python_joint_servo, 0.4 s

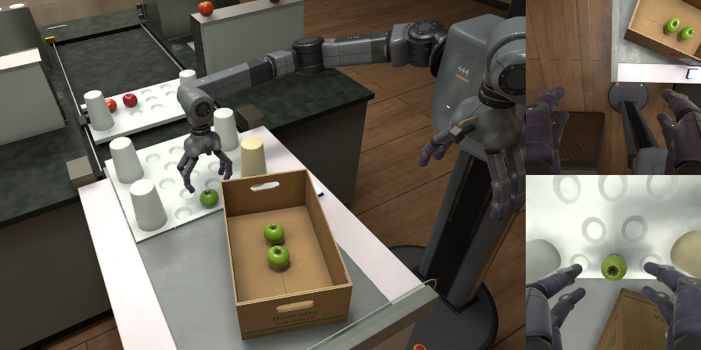R joints 71 50 -70 55 -99 83 2, 746 -408 98, 7 7 -100, -100 0 -7, 99, tips 22 -59 176, 22 59 176, -22 59 176, -22 -59 176. L joints 113 70 -82 116 -69 112 -38, 420 225 423, 0 0 -100, 0 -100 0, 151, tips 22 88 176, 22 -88 176, -22 -88 176, -22 88 176. Torso joints 716. Camera 1027 564 958, -34 -68 -65, -88 48 -4
right.servo_j([1.235, 0.877, -1.214, 0.963, -1.730, 1.454, 0.042])
right.gripper.move(0.099)
right.move_thumb(0.022, -0.059, 0.176)
right.move_index(0.022, 0.059, 0.176)
right.move_middle(-0.022, 0.059, 0.176)
right.move_ring(-0.022, -0.059, 0.176)
left.servo_j([1.966, 1.216, -1.426, 2.032, -1.197, 1.960, -0.670])
left.gripper.move(0.151)
left.move_thumb(0.022, 0.088, 0.176)
left.move_index(0.022, -0.088, 0.176)
left.move_middle(-0.022, -0.088, 0.176)
left.move_ring(-0.022, 0.088, 0.176)
torso.move(0.716)

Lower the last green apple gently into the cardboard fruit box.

right.servo_j([1.213, 0.864, -1.214, 0.943, -1.726, 1.426, 0.033])
right.gripper.move(0.079)
right.move_thumb(0.022, -0.045, 0.176)
right.move_index(0.022, 0.048, 0.176)
right.move_middle(-0.022, 0.047, 0.176)
right.move_ring(-0.022, -0.046, 0.176)
left.servo_j([1.965, 1.215, -1.427, 2.031, -1.197, 1.960, -0.669])
